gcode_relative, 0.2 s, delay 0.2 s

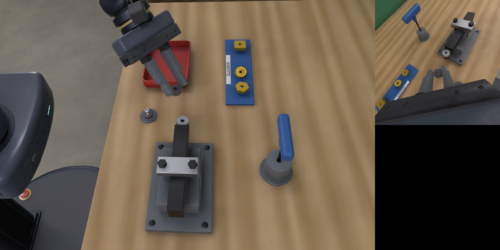R 465 54 93, 46 -51 -73, -74 -68 1, 23. Base. Camera 516 -365 559, -5 57 -82, 100 0 -6

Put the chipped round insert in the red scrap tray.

G91 G1 X-7.8 Y39.1 Z-7.7 A-0.5 B-1.5 C11.8 S0.0
